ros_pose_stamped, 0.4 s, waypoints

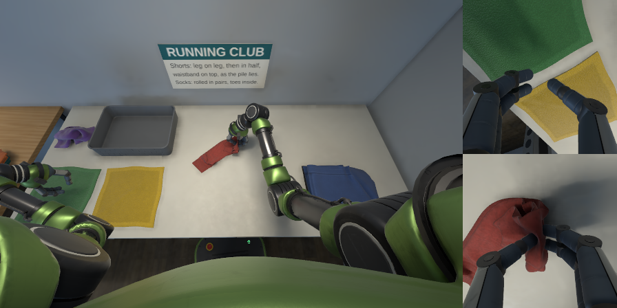R 585 -92 842, 0 1 -100, -11 -99 -1, 4, tips 0 -10 142, 12 10 144, -12 11 144. L 407 635 928, 0 0 -100, 72 -69 0, 20, tips 0 19 145, 12 -18 147, -12 -18 147. Base. Camera 99 -5 1619, 48 -6 -88, -11 -99 0
right_pose: {position: {x: 0.5855, y: -0.0919, z: 0.8419}, orientation: {x: -0.999, y: 0.054, z: -0.001, w: 0.007}}
right_gripper: {position: 0.0035}
right_thumb: {thumb_x: 0.0000, thumb_y: -0.0102, thumb_z: 0.1422}
right_index: {index_x: 0.0115, index_y: 0.0101, index_z: 0.1439}
right_middle: {middle_x: -0.0115, middle_y: 0.0106, middle_z: 0.1443}
left_pose: {position: {x: 0.4073, y: 0.6354, z: 0.9281}, orientation: {x: -0.920, y: -0.391, z: -0.002, w: 0.000}}
left_gripper: {position: 0.0197}
left_thumb: {thumb_x: 0.0000, thumb_y: 0.0190, thumb_z: 0.1453}
left_index: {index_x: 0.0115, index_y: -0.0176, index_z: 0.1466}
left_middle: {middle_x: -0.0115, middle_y: -0.0179, middle_z: 0.1468}
base: {forward: 0.0000, left: 0.0000, turn_left: 0.000}

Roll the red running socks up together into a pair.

right_pose: {position: {x: 0.5866, y: -0.0819, z: 0.8679}, orientation: {x: -0.995, y: -0.019, z: -0.001, w: -0.102}}
right_gripper: {position: 0.0005}
right_thumb: {thumb_x: 0.0000, thumb_y: 0.0142, thumb_z: 0.1276}
right_index: {index_x: 0.0115, index_y: -0.0085, index_z: 0.1349}
right_middle: {middle_x: -0.0115, middle_y: -0.0093, middle_z: 0.1344}
left_pose: {position: {x: 0.4067, y: 0.6349, z: 0.9283}, orientation: {x: -0.921, y: -0.390, z: -0.003, w: -0.001}}
left_gripper: {position: 0.0198}
left_thumb: {thumb_x: 0.0000, thumb_y: 0.0191, thumb_z: 0.1452}
left_index: {index_x: 0.0115, index_y: -0.0170, index_z: 0.1470}
left_middle: {middle_x: -0.0115, middle_y: -0.0177, middle_z: 0.1468}
base: {forward: -0.0003, left: 0.0004, turn_left: 0.000}
